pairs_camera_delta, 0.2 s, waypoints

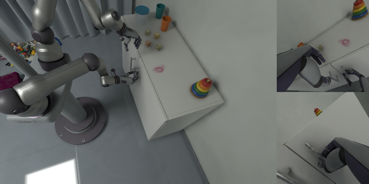R -22 -155 1086, 55 -60 57, 81 54 -22, 7, tips 17 40 137, 23 63 138, 5 63 138, -13 62 134. L -41 -291 889, -7 47 88, -89 37 -28, 53, tips 17 -16 137, 26 -86 138, 6 -87 138, -15 -87 134. Camera 1551, 8 -47 -88

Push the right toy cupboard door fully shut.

R: position x=+8 y=-2 z=+1 rotation rx=-0.1 ry=+0.7 rz=+1.3 grip=-1 thumb thumb_x=+0 thumb_y=+0 thumb_z=+0 index index_x=+0 index_y=+0 index_z=+0 ring ring_x=+0 ring_y=+0 ring_z=+0 | L: position x=+0 y=+0 z=+0 grip=+1 thumb thumb_x=+0 thumb_y=+0 thumb_z=-1 index index_x=+0 index_y=+0 index_z=+0 middle middle_x=+0 middle_y=+0 middle_z=+0 ring ring_x=+0 ring_y=+0 ring_z=+0
